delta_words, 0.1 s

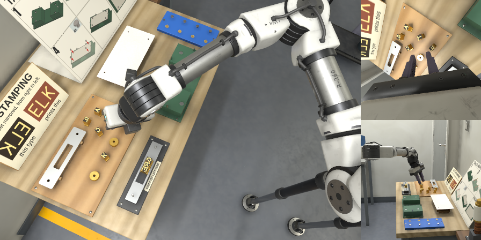R -93 681 284, -32 94 13, 89 26 37, 27. Base. Camera 771, 9 91 40, 99 -10 0

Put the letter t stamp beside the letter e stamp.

R left 13 down 2 away 22 tipnear 1 ccw 6 tipright 9 B500500500
